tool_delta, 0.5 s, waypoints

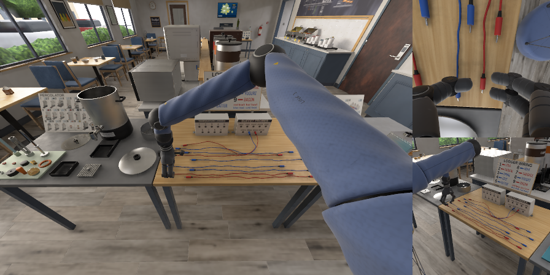R -201 673 512, -3 100 1, 0 1 -100, 30, tips 0 -27 159, 15 26 160, -15 26 160. Base. Camera 711, 0 64 77, 100 0 0

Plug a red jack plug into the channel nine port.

R498502508500499500499t500502500i500499500m500499500 B500500500
